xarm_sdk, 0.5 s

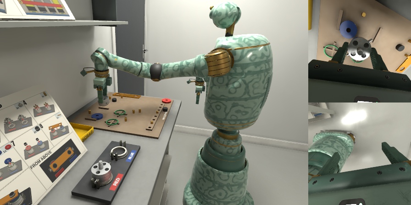R 286 -295 767, 0 0 -100, 28 -96 0, 110. L 582 426 957, 9 -5 -99, 40 -91 8, 57. Base. Camera -87 1119 1331, 43 -81 -39, -88 -48 3
right.set_servo_cartesian([286.1, -294.9, 767.3, 179.8, 0.1, 16.0])
right.set_gripper_position(850)
left.set_servo_cartesian([582.5, 425.9, 957.0, 175.1, -3.4, 24.1])
left.set_gripper_position(444)
base.move(0.0, 0.0, 0.0)

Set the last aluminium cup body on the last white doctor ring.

right.set_servo_cartesian([285.9, -294.9, 767.4, 179.8, 0.0, 16.0])
left.set_servo_cartesian([534.6, 465.9, 958.5, 177.7, -0.9, 45.5])
left.set_gripper_position(367)
